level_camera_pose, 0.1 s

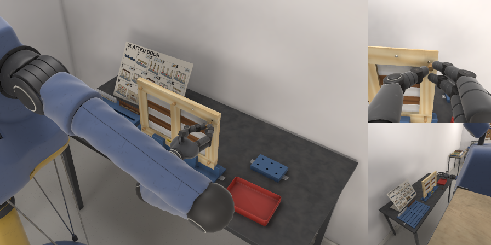R 85 1050 1222, 60 0 80, 80 0 -60, 1, tips 0 -13 176, 15 15 178, -15 7 176. Base. Camera 1331, 0 64 77, 100 0 0
R521762555560500580580500440001t500500500i500500500m500500500 B500500500

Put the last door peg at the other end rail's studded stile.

R521762557560502580580499440000t500504498i500493498
